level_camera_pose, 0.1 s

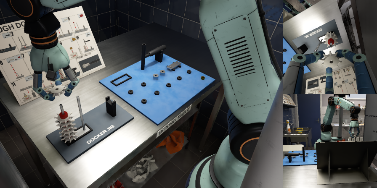R -218 394 467, 0 100 1, -99 0 15, 34, tips 0 -23 145, 23 11 146, -23 11 146. Base. Camera 598, 3 65 76, 100 -4 0
R445599367500600501401500515034t500500500i500500500m500500500 B500500500

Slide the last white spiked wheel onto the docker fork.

R446599366500600501401500515019i496499499m504499499
